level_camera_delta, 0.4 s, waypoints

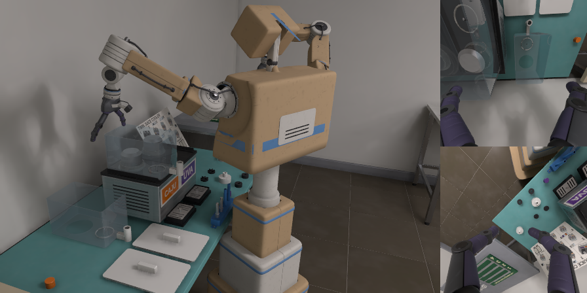R 221 393 1716, -4 100 8, -92 -1 -39, 52, tips 0 -35 146, 0 34 146. L -410 463 1277, -17 98 7, -34 1 -94, 126, tips 0 94 133, 0 -94 134. Base. Camera 868, 1 37 93, 100 -3 0

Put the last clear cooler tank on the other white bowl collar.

R499500499t500500500i500500500 L447554445498500500500 B500500500
